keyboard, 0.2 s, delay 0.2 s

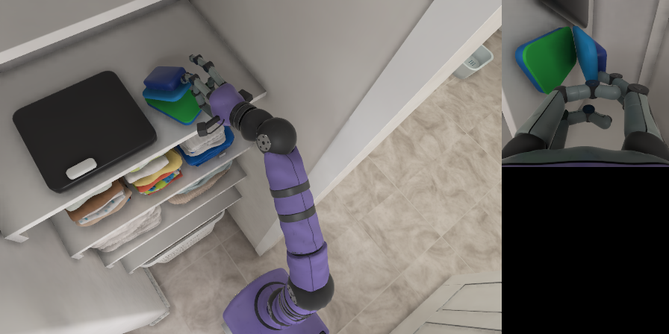R -71 589 448, -67 32 68, -22 -95 22, 0, tips 18 29 104, 18 24 147, -18 57 147, -18 22 97. Camera 2215, 9 92 39, 100 -9 0

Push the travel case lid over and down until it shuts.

> d8 f15 s5 k4 l4
